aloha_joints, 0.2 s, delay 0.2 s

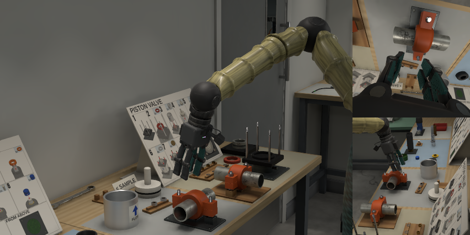R joints 140 46 47 124 101 67 -91, 647 -204 146, 26 -5 -97, 37 93 5, 46. Torso joints 505. Camera 169 1319 683, 31 -92 -23, -95 -31 -2
[2.444, 0.800, 0.824, 2.161, 1.764, 1.170, -1.595, 0.41, 0.505]

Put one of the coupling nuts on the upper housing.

[2.339, 0.780, 0.817, 1.873, 1.964, 1.250, -1.699, 0.35, 0.505]
